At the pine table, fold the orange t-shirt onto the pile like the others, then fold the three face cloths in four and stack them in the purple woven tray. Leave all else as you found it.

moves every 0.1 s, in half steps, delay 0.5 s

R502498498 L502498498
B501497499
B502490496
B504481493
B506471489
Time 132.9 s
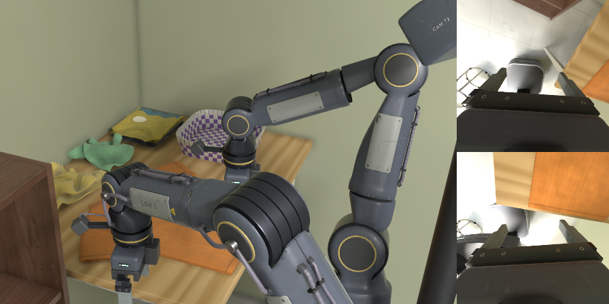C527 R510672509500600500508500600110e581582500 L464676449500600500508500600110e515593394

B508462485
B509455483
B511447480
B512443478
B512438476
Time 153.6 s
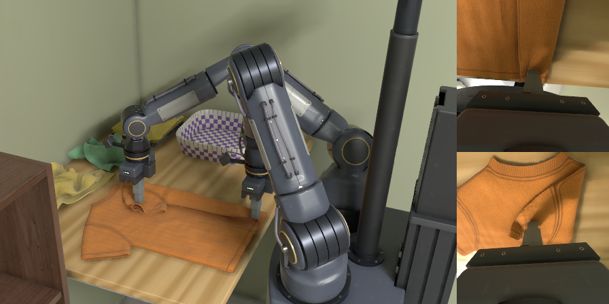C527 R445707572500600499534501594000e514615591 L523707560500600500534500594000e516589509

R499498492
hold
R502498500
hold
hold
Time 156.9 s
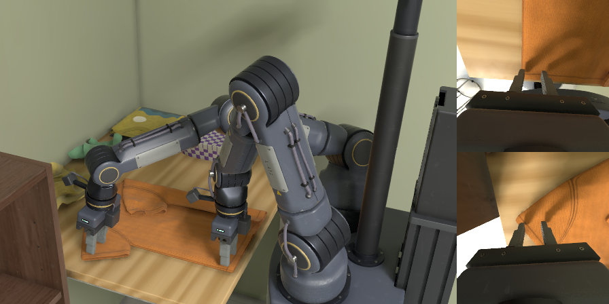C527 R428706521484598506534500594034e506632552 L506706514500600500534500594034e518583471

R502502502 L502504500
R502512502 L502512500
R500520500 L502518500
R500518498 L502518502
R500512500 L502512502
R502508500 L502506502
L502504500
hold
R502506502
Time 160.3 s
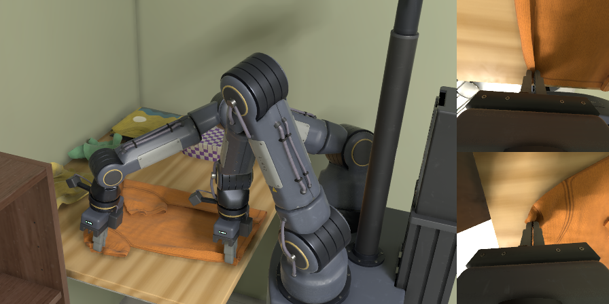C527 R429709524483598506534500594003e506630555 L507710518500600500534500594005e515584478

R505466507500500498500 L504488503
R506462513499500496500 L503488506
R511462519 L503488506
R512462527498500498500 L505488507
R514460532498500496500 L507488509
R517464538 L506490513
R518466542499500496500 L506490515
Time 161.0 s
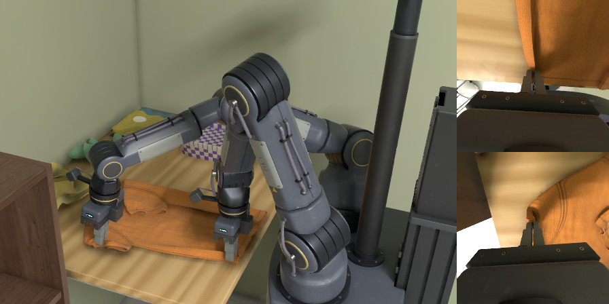C527 R430704526485599506534499594003e507628556 L508708519500600500534500594005e516584477

R521470550499500496500 L508490515
R523476553498500496500 L508492515
R524480557498500496500 L508492517
R524486561499500496500 L508494517
R526494561499500496500 L508496517
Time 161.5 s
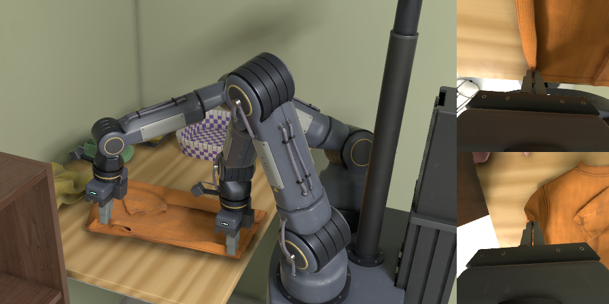C527 R433694533488599505534499594003e510620562 L508705521500600500534500594005e517583476

R524500559499500496500 L508498517
R524506557499502496500 L508500517
R523512555499500496500 L508502515
R521518550498500496500 L506502513
R518522546498500496500 L506504513
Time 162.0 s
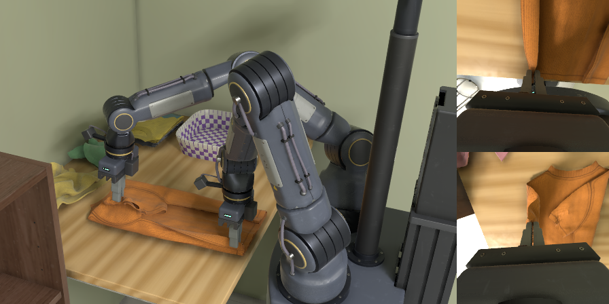C527 R438688548492600504534499594003e514611574 L510703525500600500534500594005e518583478

R515526538499500496500 L506506511
R514530532499500496500 L505506507
R511530525 L505504505
R511528519500500498500 L505504505
R508526513500500498500 L502506504
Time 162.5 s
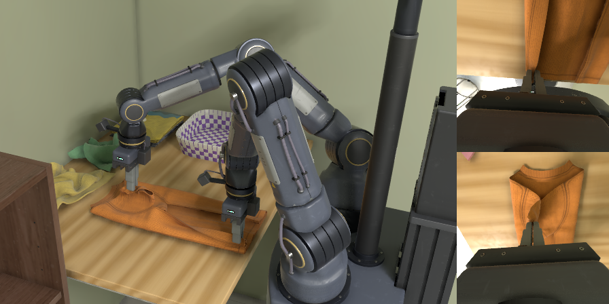C527 R444691564495600502534499594003e518607584 L511703529500600500534500594005e517583482

R505526509498500498500 L500506502
R502526504498500498500 L502504500
R502520502500500498500 L502504500
R502510500
R502502500
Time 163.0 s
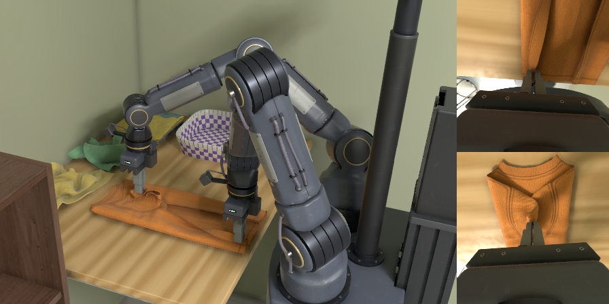C527 R447699572498600502534499594003e518609589 L512705532500600500534500594005e516584485

hold
hold
hold
hold
hold
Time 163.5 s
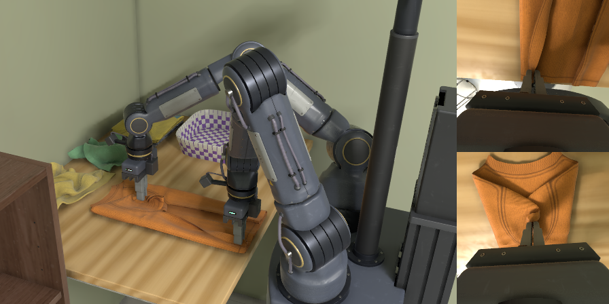C527 R447705574500600501534499594003e516612590 L512706532500600500534500594005e515584487

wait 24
R502498498498500500522 L502498500500498500515
R500496498498502500540 L502496500500498500524
R500496500
L502498498
hold
hold
hold
hold
hold
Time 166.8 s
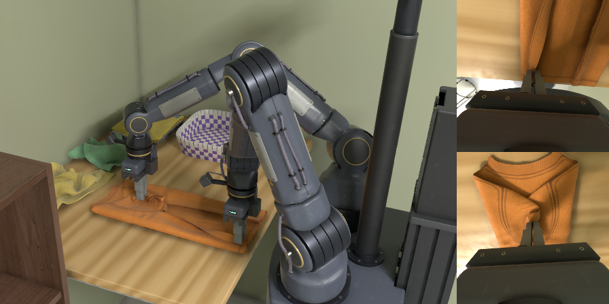C527 R447705573500600500535500594003e516612590 L512706532500600500533500594005e515584486

hold
hold
R502498500500500500519 L502500500500500500509
hold
hold
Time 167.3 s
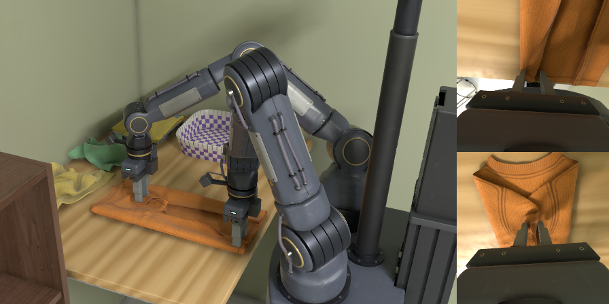C527 R447705573500600500535500594029e516612590 L512706532500600500533500594029e515584486

hold
hold
hold
hold
R502502502 L502502502
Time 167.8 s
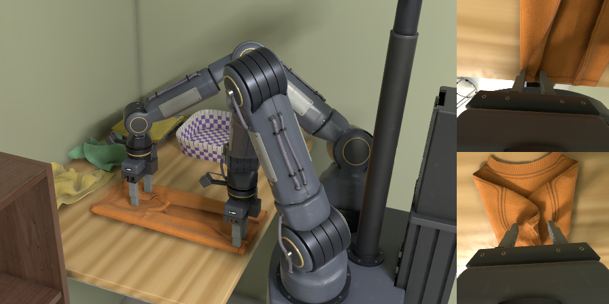C527 R447705573500600500535500594062e516612590 L512706532500600500533500594029e515584486

R504504503 L503504506
R505504507 L505506507
R506502511 L505504509
R506502517 L506502513
R509500523 L508500517
R512498533 L511498523
R516498542e514496532 L512498527
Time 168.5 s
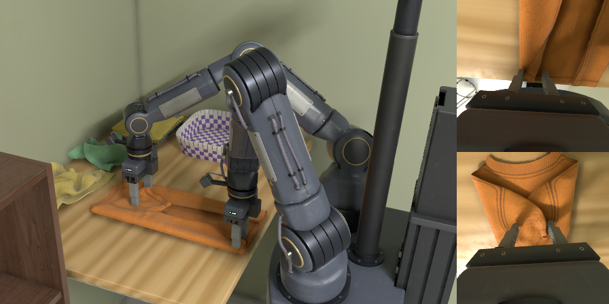C527 R447705574500600500535500594062e516612590 L513707532500600500534500594038e515584487

R518498548 L512500529
R518498548 L512500529
R516498546 L512498527
R515500540 L511498523
R512498531 L508500517
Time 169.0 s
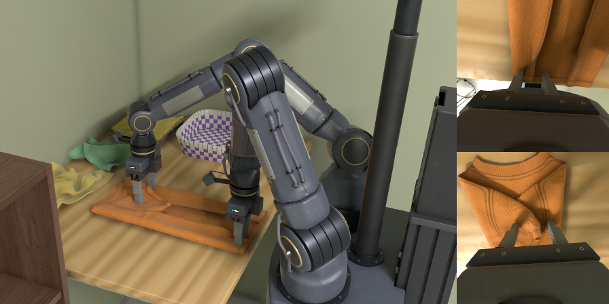C527 R449706580500600500535500594062e517611593 L514707537500600500533500594038e515585492

R509496519500498500496 L506498511
R504492512500494500500 L495488507502506500500
R501486506500490500492 L482478502502512500500
R499476506500482500500 L468466500500518500500
R497472508500476502496 L458458503500524500500
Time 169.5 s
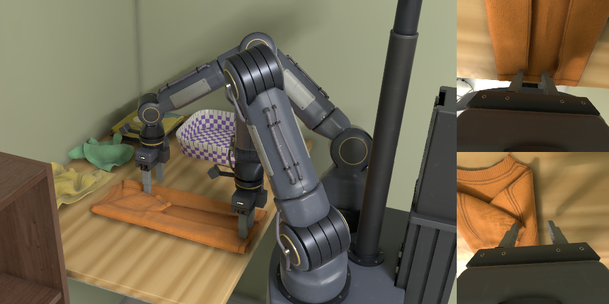C527 R453706592500600500534500594062e521609601 L517707544500600500534500594038e515586498

R497474508500472502500 L452460504500528500500
R497480508500474500500 L454470504500526500500
R499488504500484500500 L472484502500516502500
L492494499
hold
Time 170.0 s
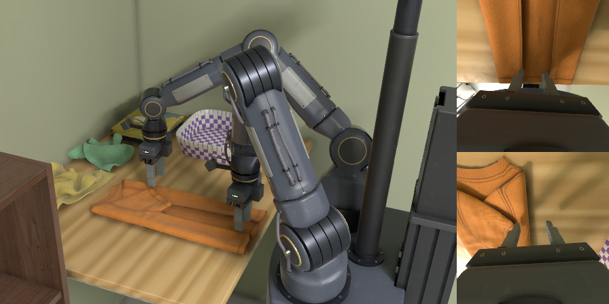C527 R454703596500600500526500596054e523608604 L513703546500600500541500591038e514586494

hold
R500498500500498500500 L496500501500502500500
R498498500500494500497 L488498502500506500500
R498498498500490500500 L478498501502510500500
R498496498498486500500 L470498502502514500500
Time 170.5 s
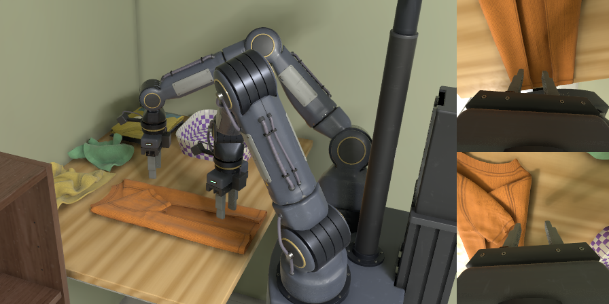C527 R453699598500600499509501600050e525608605 L504696547500600500557500582038e511586488

R494496499498482502500 L460498503504518499500
R492496499498478502500 L452496506504520501500
R492496499496474502500 L442496505504524501500
R492496499496472502500 L436494506506528501500
R490494499497470504500 L430494507506532501500
